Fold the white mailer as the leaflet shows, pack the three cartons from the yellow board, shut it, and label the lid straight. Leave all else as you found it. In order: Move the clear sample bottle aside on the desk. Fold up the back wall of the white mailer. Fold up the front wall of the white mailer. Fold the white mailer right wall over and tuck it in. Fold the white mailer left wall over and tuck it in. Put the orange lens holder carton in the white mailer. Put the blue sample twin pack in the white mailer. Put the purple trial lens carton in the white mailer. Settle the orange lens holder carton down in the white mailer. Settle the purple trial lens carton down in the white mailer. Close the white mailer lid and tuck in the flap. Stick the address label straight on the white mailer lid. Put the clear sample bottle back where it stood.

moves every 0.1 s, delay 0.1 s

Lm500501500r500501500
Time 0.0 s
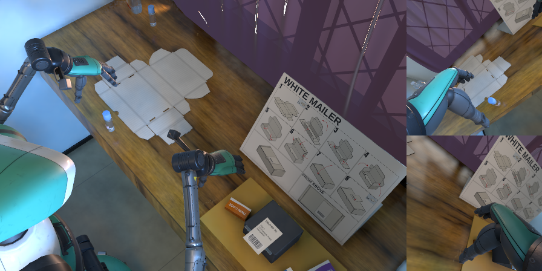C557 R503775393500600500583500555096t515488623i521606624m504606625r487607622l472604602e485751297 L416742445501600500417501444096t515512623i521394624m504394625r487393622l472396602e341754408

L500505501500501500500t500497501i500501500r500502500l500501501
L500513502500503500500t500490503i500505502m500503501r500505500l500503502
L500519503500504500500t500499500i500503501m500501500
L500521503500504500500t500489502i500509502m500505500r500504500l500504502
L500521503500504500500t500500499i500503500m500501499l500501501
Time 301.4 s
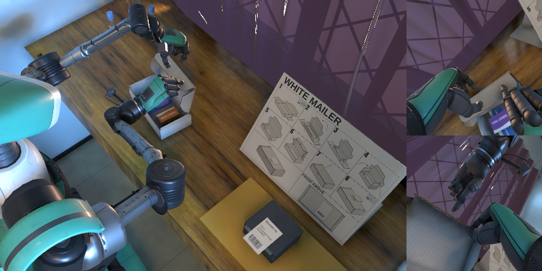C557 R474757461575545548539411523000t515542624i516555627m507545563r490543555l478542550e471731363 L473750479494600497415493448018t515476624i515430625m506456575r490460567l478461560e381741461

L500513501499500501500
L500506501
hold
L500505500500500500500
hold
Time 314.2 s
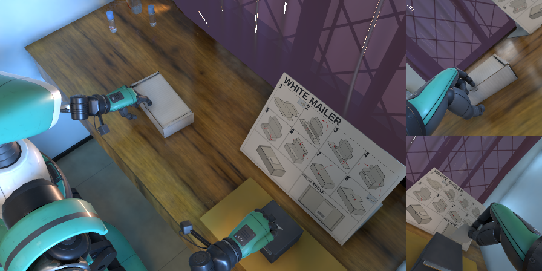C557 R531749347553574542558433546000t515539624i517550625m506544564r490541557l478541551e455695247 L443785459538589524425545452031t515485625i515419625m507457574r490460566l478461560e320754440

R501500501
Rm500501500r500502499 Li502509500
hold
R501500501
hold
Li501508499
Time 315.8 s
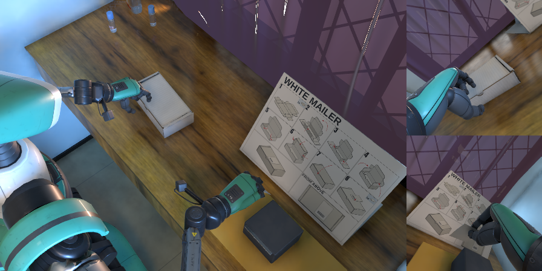C557 R526758377552576539561435546000t515539624i517550625m506545563r490543556l478542551e478712263 L443777460523596515419527447029t515485625i515423626m507457574r490460566l478461560e327751449

R479503535499501501500 L505486506495510511500i500502500
R477500534 L506490509497514507500t500494499i500507499r500500499l501500499
R474501533 L507493510498517504500t500498500i500502500r500499500l501500500
R473500532500501501500 L508493511499519502500t500495500i500503500r500499500
R471499532e511518539 L508494510500520501500t500496500i500505500
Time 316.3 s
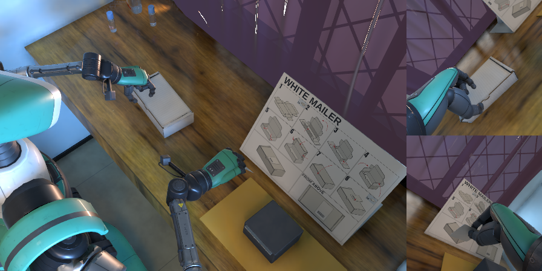C557 R515759395552577538562436545000t515540624i517550625m506545563r490543556l478542551e487723280 L446772463510599505407511466024t515481624i515427626m507457574r490460566l479461559e335745458

R471498532e509516541 L508494511500520501500t499500500i500502500r500501500
R471498532499501500500e507516542 L508495511500520502500t500496500i500506500r500501500
R472498532e503516544 L508494511500521502500t500496500
R472498531499501501500e501515544 L508495510500521501500i500506500
R471498531e498513544 L509495510500520501500t500496500
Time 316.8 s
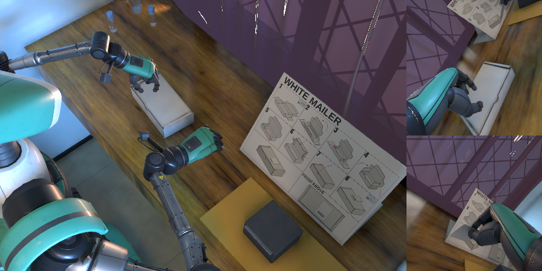C557 R500759412552578536563437545000t515540624i517550625m506545563r490543556l478542551e492732301 L450769469508600502400508502015t515476624i515433626m507457574r490460566l479461560e340741463

R471499532500501501500t502510497i501493498e495512545 L508495510500520502500t500496500i500504500
R471498532e492511545 L508494511500520502500t500496500
R471498532e490510544 L508495511501520502500t500496500
R472498531499501500500e487508543 L508495510501520502500t500495499i501506498r500500499l500500499
R476498527e487505536 L509494510500520502500t500498500i500500499r500499500l500501500
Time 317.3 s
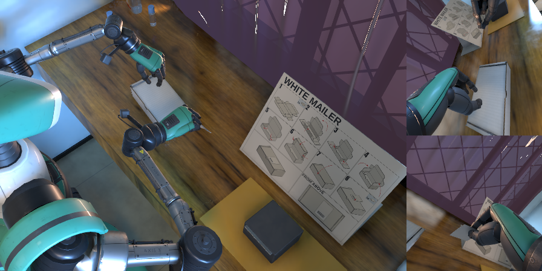C557 R486758428551578535565438544000t515540624i517550625m506545563r490543556l478542551e489738324 L455766474505600501407505537008t515470624i515438626m507457574r490460566l479461560e351741465

R486499515500500501500e492502520 L508494510500520502500i500499500
L508495510500520502500
L509495510501520502500
L509494510501520502500l500499500
L508494510501520502500
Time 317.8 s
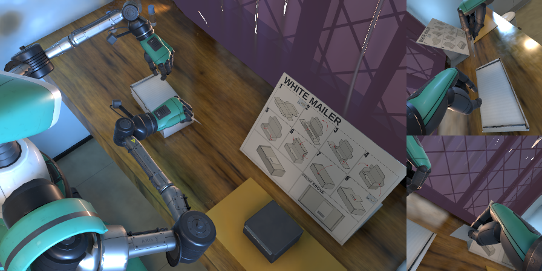C557 R481758434551579534565439544000t515540624i517550625m506545563r490543556l478542551e486739333 L459764479502600500427502568006t515469624i516438625m507457574r490459566l479462560e367738467

L506495509500517502500
L504497505500510501500r500501500
hold
hold
hold
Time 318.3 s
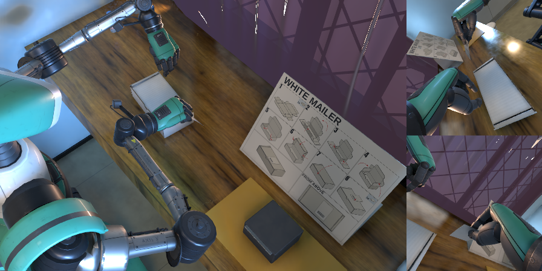C557 R481758434551579534565439544000t515540624i517550625m506545563r490543556l478542551e486739333 L461762482500600499442500581006t515469624i516438625m507457574r490460566l479461560e379733466

hold
R489502517502502500500
R477504534503504501500
R469506542503505501500e470506549
R470506542504505501500e468503546
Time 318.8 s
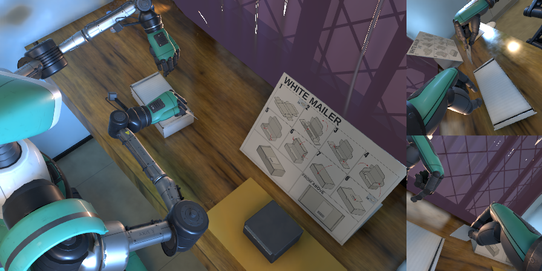C557 R475759443551579535568438540000t515540624i517550625m506545563r490543556l478542551e481741341 L461762482500600500441500581006t515469624i516438625m507457574r490460566l479461560e379733466

R471505542504504501500t503510497e465501543
R472506540504504501500e462501539 L500499499
R476508534504504501500e465500531
R481512526e471500522
R490516515502501500500
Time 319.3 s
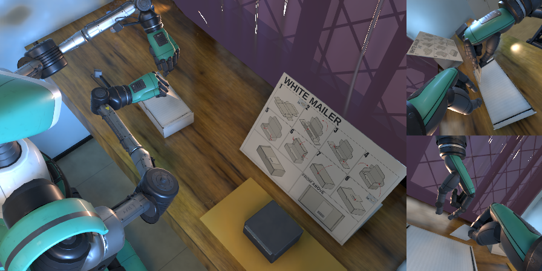C557 R462762463553577535571437530000t515540624i517550625m506545563r490543556l478542551e464742363 L461762482500600500441500581006t515469624i516438625m507457574r490460566l479461560e379733466

R497520505
R498521498
R496519496
R493517495
R492517494
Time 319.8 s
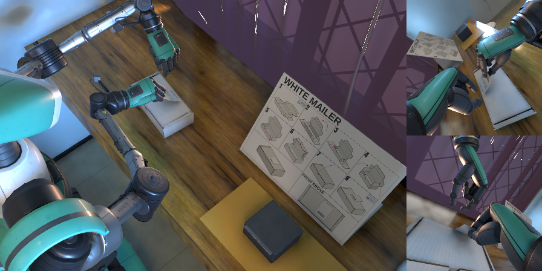C557 R459772464553576536571436530000t515540624i517550625m506545563r490543556l478542551e457745365 L461762482500600500441500581006t515469624i516438625m507457574r490460566l479461560e379733466

R492516494
R493515494
R496509496
hold
hold
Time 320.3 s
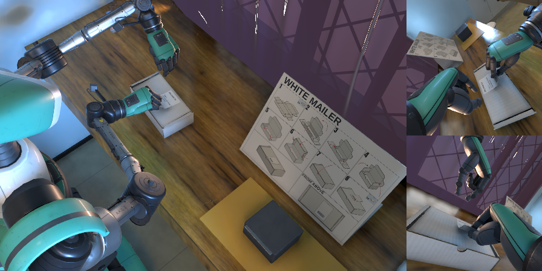C557 R456779462553576536571436529000t515540624i517550625m506545563r490543556l478542551e455748363 L461762482500600500441500581006t515469624i516438625m507457574r490460566l479461560e379733466

hold
hold
hold
R499499499
hold
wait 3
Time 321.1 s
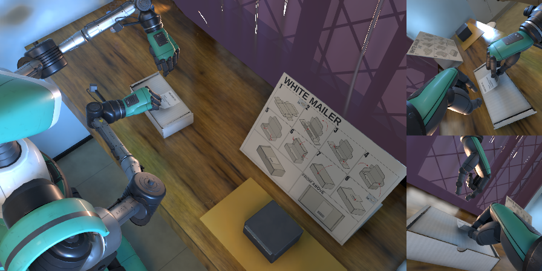C557 R456779462553576536571436530000t515540624i517550625m506545563r490543556l478542551e455748363 L461762482500600500441500581006t515469624i516438625m507457574r490460566l479461560e379733466

L506512487500501500500
L512525475500502500500
L514532469500503500500
L512529472500503500500
L507525482
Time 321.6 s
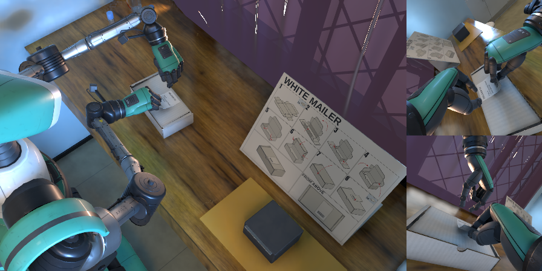C557 R456779462553576536571436530000t515540624i517550625m506545563r490543556l478542551e455748363 L465771474500600500443500582006t515469624i516438625m507457574r490460566l479461560e380737464

L503520493
L500518499
L500517500
L499511500
Lt499499500i499499500
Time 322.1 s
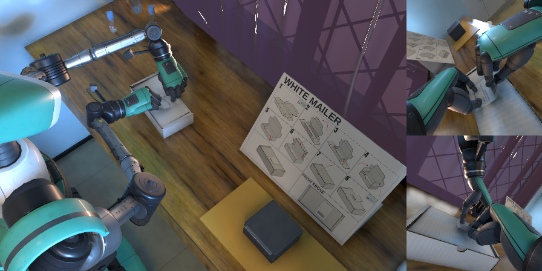C557 R456779462553576536571436529000t515540624i517550625m506545563r490543556l478542551e455748363 L467780469500600499445501583006t516469624i516439625m507457574r490460566l479461560e380741461

L499510501
hold
Li499498501
hold
Rt502508497i501495498 Lt500496499i500501500
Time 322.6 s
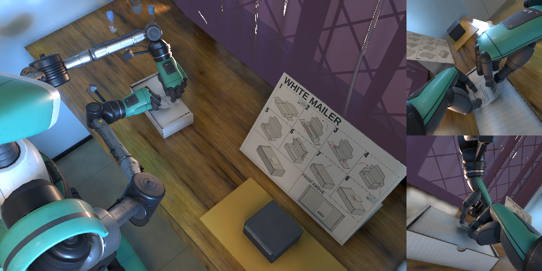C557 R455779462553576536571436529000t515540624i517550625m506545563r490543556l478542551e455748363 L467780469500600500445500583006t515469624i515438625m507457574r490460566l479461560e380741461

R501499501t500503499i500499499 Lt500491498i501506498m500500498r500500498l500500498
R502498502t500499500i500501500 Lt500492498m500500497r500500497
R503497502t500499500i500502501 Lt500493499i501505499m500500497l501500497
R503497502t501501500i500501500 Lt499502501i499495502m499500502r500500502l500500501
R504498501t501501500i500502501 Lt499503501m499500502r500500502
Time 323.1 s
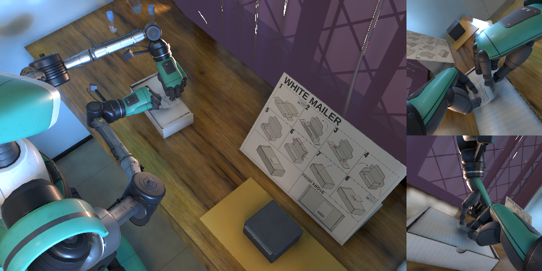C557 R456778462553576536571436530000t515537625i517550625m506545563r490543556l478542551e455748363 L467780470500600500444500583001t516466623i516444623m507457571r490460564l479461558e380741461

R504499501t501497500i499505501 Lt499504501m500500502
R503499501t501491499i498515500m500499504r500498504l500500502 Li499494501m500500501
Rt499488499i497518500m500498507l500499503e502496502 Lt499504501i499492501
Rt500489499i499510499m500498507r500498507l501497504
Rt499495499i500501500l501498505 Lt498504501i498492502
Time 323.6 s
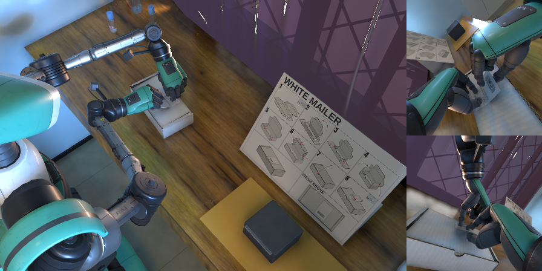C557 R457777462554576536571436529007t516530624i516560626m506544567r490541559l478541553e456747363 L467780470500600500445500583003t516468624i516441624m506457574r490460566l478461559e381741461

R496498498t499493499i500501500m500499503r500500504l500500503 Li498493502
R492495496t499492499i500503500m500500502r500500502l500500503 Li498493502
R487494493m500500502r500500502 Li498492502
R483493490t498491500i499503500m500500502r500500502 Lt497503501
R479492488t498494500m500501502r500500502l501500501e496508496
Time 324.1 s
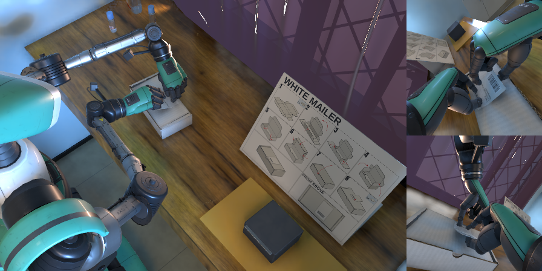C557 R456776461554576536571436529017t516523623i515566625m506543572r490541564l478539558e457747363 L467780469500600499445501583006t516469624i515438625m506457574r490460566l478461559e381741461

R478492489i500501500e493511495
R489497493t500505501l500500501e494508496
Rt501508501e497503499 Lt497502500i499495501
Lt496502500
hold
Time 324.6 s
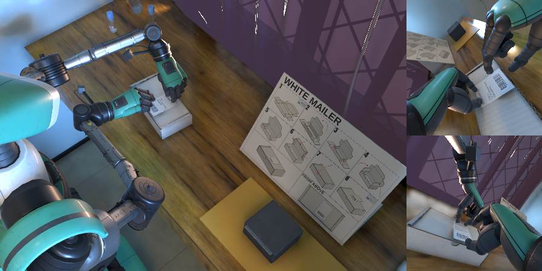C557 R448774456553576536571436529020t515521624i515568626m506544574r490541566l479539559e455750361 L467780469501600499445501583007t516469625i515437625m506457574r490460566l478461559e380741461

R501501502
hold
R505496493498497501500
R512487476495492502500 Lt495502500
R518483467493487503500t500498500i500503500
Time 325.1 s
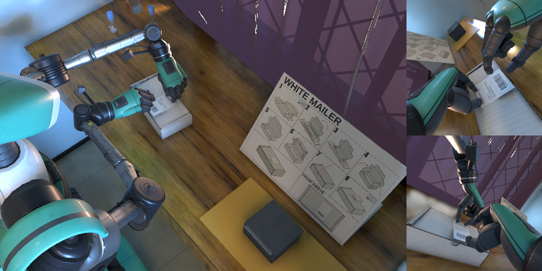C557 R449773455553577536571437531016t515525624i515568626m506544574r490541566l478539560e456751360 L467780469501600499445501583007t516469624i515437625m506457574r490460566l478461559e380741461

R520487471492484503500e544494463 Li499496501
R519492478491484503500t500496500i500505500e539490465 L500508501
R518495481491484504500e534489466 L499504502
R517496482491484504500t500496500i500503500e530488464 L499499501t497501500
R517497482491483503500e527485464 L499495500
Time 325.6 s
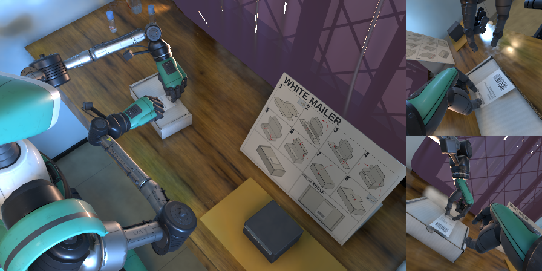C557 R457767441538585537563447557022t515522624i515573626m506544574r490541566l478539560e476748342 L467780469501600499445501583007t513470624i515437626m506457574r490460566l478461559e380741461

R516496482492483503500e525482464 L493493494t502499500
R515496481492483504500 L483496486501501500500t503499500i500502500
R515495482491484504500 L480504485500502500500i500503499
R516495482491484504500 L488512491t502499500i501504499
R516496482491483504500 L497514498
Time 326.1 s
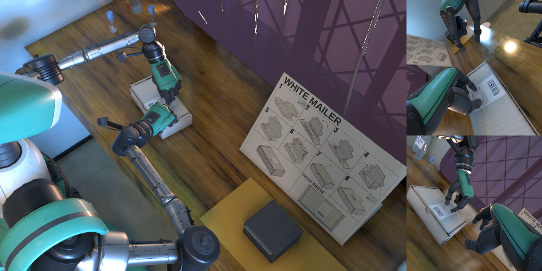C557 R465766431522592532545461580025t515519624i516574626m506544574r490541566l478539560e489739323 L461779465500600500446500584008t514470624i515435626m506457574r490460566l478461559e374743462

R517497482492483504500 L500511500500500501500
R517497483492484504500 L500505500
R517497484491484504500 L499499501
R516497484491483504500e507473479 L494495497t500498500e492497504
R516496483491483504500 L484493490
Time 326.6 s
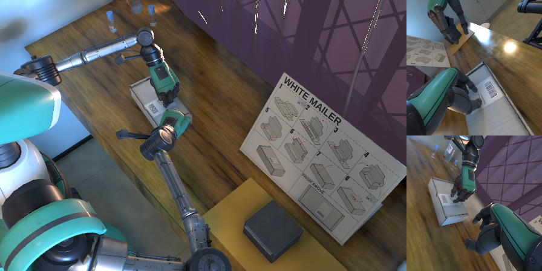C557 R472765422508597522521477595025t515519624i516574626m506544574r490541566l478539560e494727308 L461780465500600500446500584007t515470624i516438625m506457574r490460566l478461559e373744462

R512495486493487503500 L481499488
R506497492 L488510492
L495514497t500501500
L497509498
L496508498
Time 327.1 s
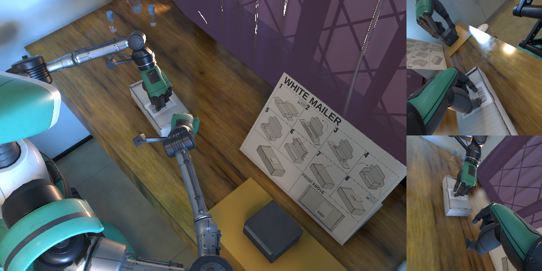C557 R477763416501599514504486599025t515519624i516574626m506544574r490541566l478539560e495720302 L455781461501600500446500584005t515468624i516438625m506457574r490460566l478461559e366745463

R500501501 L496508498i500499500
hold
Lt503500500i499498500
Li499498501
Lt505501500
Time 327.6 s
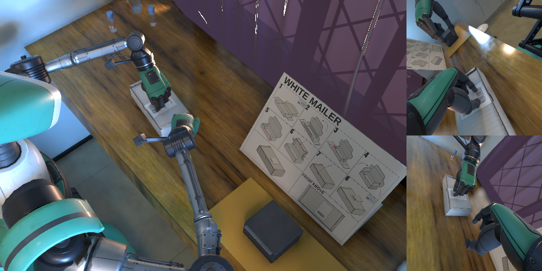C557 R477763416501599514504486599025t515519624i516574626m506544574r490541566l478539560e496720302 L454781460501600500446500584005t512468624i515439625m506457574r490460566l478461559e365745463

Lt505501501
Lt504501501i499497501
Li499496501
hold
Lt501501500i499496501
R500501501
Li499495501
hold
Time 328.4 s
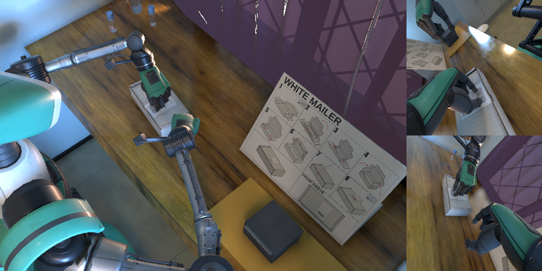C557 R477763416501599514504486599025t515519624i516574626m506544574r490541566l478539560e495720303 L454781460501600500446500584005t516468624i515439625m506457574r490460566l478461559e365745463

R500500501
Lt500501501
L498507500i499494502
L498505500
L499502500
L499499500t500502500i499494501
L499495500t499501500i499494501
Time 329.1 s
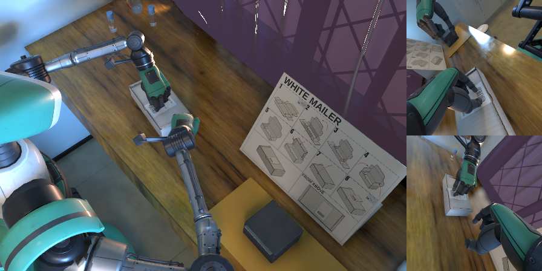C557 R477764416501599514504486599025t515519624i516574626m506544574r490541566l478539560e496720303 L454780461500600500446500584006t516469625i515438626m506457574r490460566l478461559e364745463

L496489505500496500500i499494500
L493485513500491499500i500500499
L488483521499486499500t500503500
L485483526499482498500t500501499i501503499
L483483530499481498500t500505500i500497500
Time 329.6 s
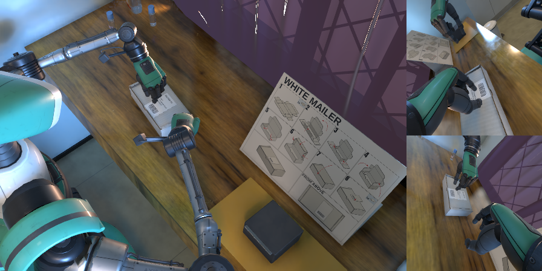C557 R477763416501599514504486599025t515519624i516574626m506544574r490541566l478539560e496720303 L450774467501600499434501575010t515471625i515434626m506457574r490460566l478461559e360743464

L483484530499481498500t500502500i500499500
L483484529498480498500t500506500i500494500
L483484529498480498500t500502500i500499500
L483483529499480498500t500507500i500493500
L483483529499481499500t500505500
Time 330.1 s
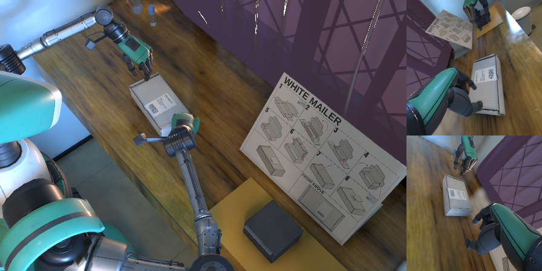C557 R477763416501599514504486599025t515519624i516574626m506544574r490541566l478539560e496720303 L442765482506600498412506547017t515476625i515431626m506457574r490460566l478461559e346738466

L483483529499481499500
L484485527499482498500
L490490517500488499500
L496496507
hold
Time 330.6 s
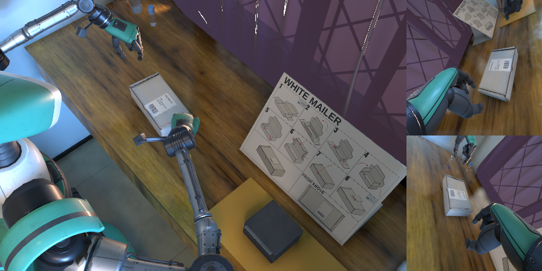C557 R477763416501599514504486599025t515519624i516574626m506544574r490541566l478539560e496720303 L435758494508600498403509521024t515481625i515425626m506457574r490460566l478461559e336732466

L500500500500500500500
L500500499
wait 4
L500500499
hold
hold
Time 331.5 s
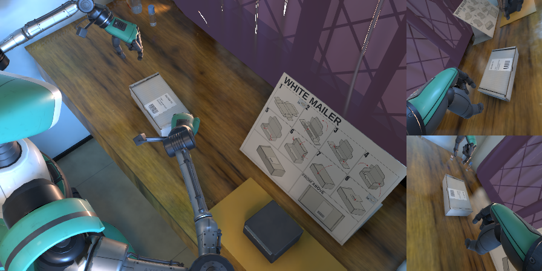C557 R477763416501599514504486599025t515519624i516574626m506544574r490541566l478539560e496720303 L435758494508600498403509521024t515481625i515425626m506457574r490460566l478461559e336731466

hold
R501500499 L501500499
R503500496 L505500497500501500500 B500502503
R506500492500501500500 L509500494 B500504506
R508499489500502500500 L513500493500502500500 B499505509
R510499487500503500500 L517500490500503500500 B499507512
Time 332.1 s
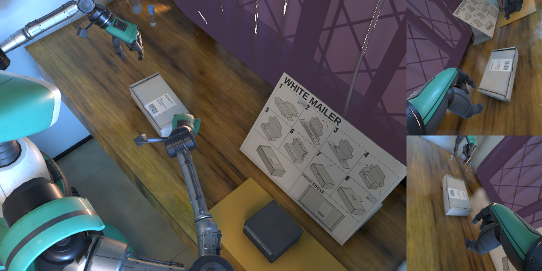C557 R477764416501599514504486599025t515519624i516574626m506544574r490541566l478539560e495720302 L436759494508600498403508521024t515481625i515425626m506457574r490460566l478461559e336732467

R513500483500503500500 L522499487500503500500 B499509515
R515500480500503500500 L525500485500503500500 B499510517
R517500478500504500500 L528501484500504500500 B498511519
R519499475500505500500 L530499482500504499500 B498513521
R519500474500505500500 L532499480500505499500 B499514522
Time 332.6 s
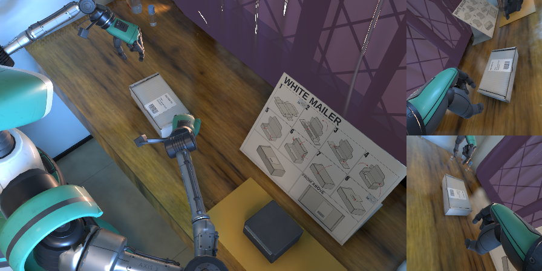C557 R477764415501599514505486599025t515519624i516574626m506544574r490541566l478539560e493718301 L436759494508600498403508522024t515481625i515425626m506457574r490460566l478461559e337736469

R519500474500504500500 L533499479500505500500 B499514523
R521500473499504500500 L535500479500505500500 B498514524
R522500472499505500500 L534500479501505500500 B498515524
R520499472500505500500 L533499479501505499500 B498514524
R519500473500505500500 L532499480500504499500 B498514523
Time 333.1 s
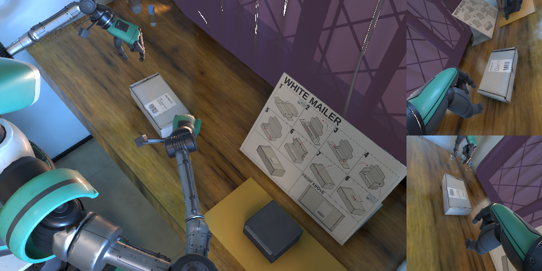C557 R478763415501599514505486599025t515519624i516574626m506544574r490541566l478539560e487714300 L437759493508600498403508522024t515481625i515425626m506457574r490460566l478461559e338740471

R519500475500504500500 L531500481500504500500 B498513522
R518500477500504500500 L529499482500504500500e523498500 B499512520
R516500480500504500500 L526500485500503500500 B499511518
R514500482499503500500 L522499487500503499500 B499510516
R511500485499502500500 L518500488500503499500 B499508513
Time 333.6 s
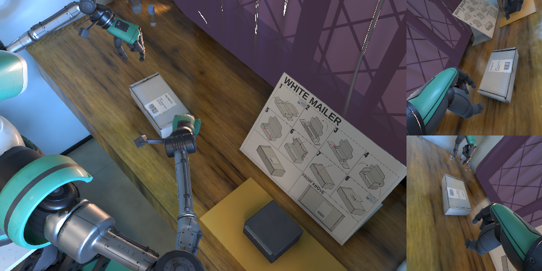C557 R478764415501599514505486599025t515519624i516574626m506544574r490541566l478539560e481709300 L437759493508600498403508522024t515481625i515425626m506457574r490460566l478461559e337740473

R509499488500502500500 L514499491 B499506510
R507500491 L511499494501501500500 B500504507
R504500495 L506499496 B500502504
hold
hold
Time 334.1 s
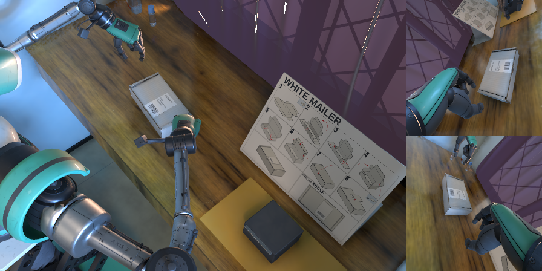C557 R478763415501599514504486599025t515519624i516574626m506544574r490541566l478539560e477706301 L437758493508600498403509522024t515481625i515425626m506457574r490460566l478461559e337740473

hold
hold
Lt500503500i500496500m500500503r500500501
Lt500512501i501487501m499497518r500502510l501501504
Lt500523501i503477501m498478541r498492536l501502523
Lt500527498i503475498m498453546r497464553l498480545
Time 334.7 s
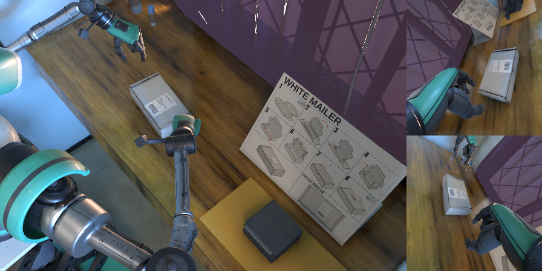C557 R478764415501599514504486599025t515519624i516574626m506544574r490541566l478539560e477706301 L437758493509600498403509522035t515487625i516417626m505457585r490462572l479462562e337740473

Lt500520497i504485498m499441531r495437544l491446542
Li503492498m500462511r499445521l492439521
Lm500479500r501465502l496459501
Lm500492500r501486498l500482494
L499500501500499500500t500498501i501501501m500497500r500496498l501494498
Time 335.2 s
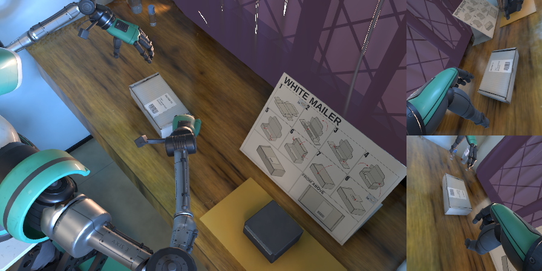C557 R478764415501599514504486599025t515519624i516574626m506544574r490541566l478539560e477706301 L437758493509600498403509522096t515512623i521395624m504396625r487396622l472401605e337740473

L494501514500493501500r500500499l500496498
L487501529500486501500t500498501i500502501l500499499
L483502539500481501500t500497501i500501500r500503500
L482503540499480501500t500488503i500505501m500503500r500505500l500503501
L482502540499481501500t500496501i500503500m500504500l500499500
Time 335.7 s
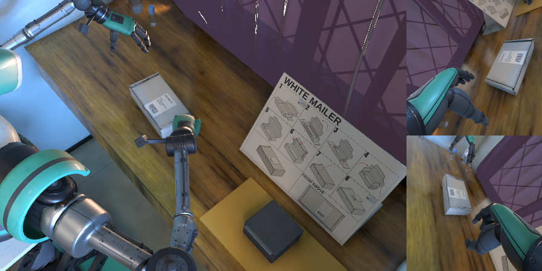C557 R478763415501599514504486599025t515519624i516574626m506544574r490541566l478539560e477706301 L432759505507600499400507501096t515509624i521398625m504396626r487397621l472400604e333739473

L483501539500481502500t500497500i500505500m500504500r500505500l500502502
L482502539500481502500m500504500l500503502
L482502539500480501500t500500499i500504500m500504500r500505500l500502501
L482502539500480501500t500498500i500503500m500504500l500502501
L483502539500481502500t500497500i500504500m500505500r500505500l500504502
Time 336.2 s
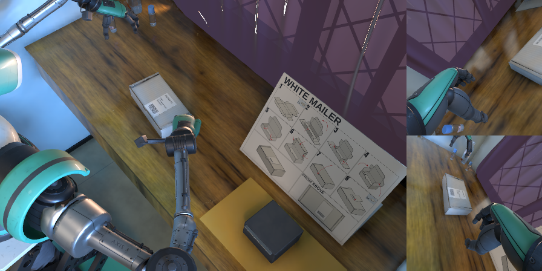C557 R478764415501599514504486599025t515519624i516574626m506544574r490541566l478539560e477706301 L423761526505600500406505467084t515503625i521405626m504402626r487405621l472402606e330737475

L483502539501481502500t500496500i500504500m500505500l500504502
L483502539501481502500i500504500m500505500r500504500l500504502
L483503539500481501500t500497500m500504500l500503501
L484504538500482501500t500497500i500504500m500505500r500504500l500504501
L484507537501484502500t500497500m500504500l500503501
